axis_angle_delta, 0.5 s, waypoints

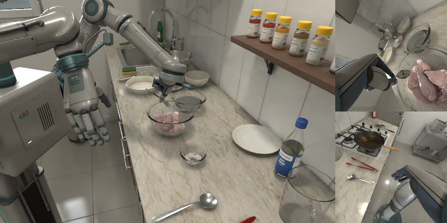R 415 -45 1228, 15 36 -92, 42 -87 -27, 93, tips 15 -10 122, 21 103 119, 4 105 123, -13 105 119, -28 101 98. L 400 370 1075, -34 3 -94, 32 -94 -15, 0, tips 16 -42 123, 17 -57 121, 7 -34 71, -8 -29 64, -17 -31 57. Camera 713 -445 1545, -28 80 -52, 94 33 0

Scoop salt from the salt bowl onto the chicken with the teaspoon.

right position: 0.0 0.0 0.0
left position: 1.4 0.6 0.0; rotation: -0.26 0.94 -0.23 20.5; thumb: 0.1 -1.2 -0.4; index: 0.1 0.7 -0.2; middle: 0.0 0.1 -0.1; ring: 0.0 0.0 -0.1; little: 0.1 0.0 0.1
